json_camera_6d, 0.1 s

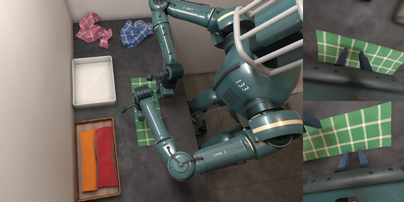R 36 -28 1131, -27 43 86, -16 -90 40, 28. L -46 64 1077, -6 43 90, -16 -90 42, 35. Camera 1063, 6 -42 -91
{"right": {"position": [0.036, -0.028, 1.131], "rotation": [-0.949, 0.025, -0.316, -0.157, -0.902, 0.401], "gripper": 0.028}, "left": {"position": [-0.046, 0.064, 1.077], "rotation": [-0.986, 0.119, -0.121, -0.159, -0.896, 0.415], "gripper": 0.035}}

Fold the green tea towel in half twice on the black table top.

{"right": {"position": [0.040, -0.017, 1.127], "rotation": [-0.944, 0.018, -0.330, -0.156, -0.904, 0.397], "gripper": 0.028}, "left": {"position": [-0.055, 0.053, 1.083], "rotation": [-0.985, 0.118, -0.124, -0.159, -0.897, 0.413], "gripper": 0.035}}
